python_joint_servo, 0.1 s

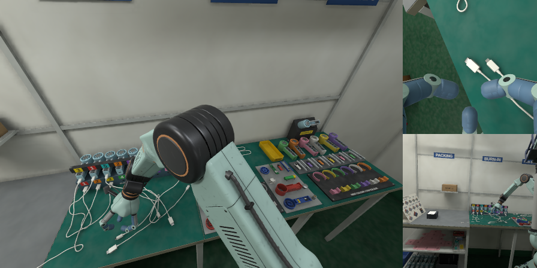R joints -22 33 101 46 42 62, 428 320 111, -11 53 -84, 21 -82 -54, 28, tips 0 -22 133, 19 11 133, -19 11 133. Torso joints 266. Base. Camera 50 169 731, 71 -38 -59, -47 -88 0
arm.servo_j([-0.376, 0.575, 1.755, 0.795, 0.741, 1.083])
arm.gripper.move(0.028)
arm.move_thumb(0.000, -0.022, 0.133)
arm.move_index(0.019, 0.011, 0.133)
arm.move_middle(-0.019, 0.011, 0.133)
torso.move(0.266)
base.move(0.000, 0.000, 0.000)

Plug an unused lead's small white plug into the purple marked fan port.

arm.servo_j([-0.357, 0.623, 1.616, 0.683, 0.896, 0.985])
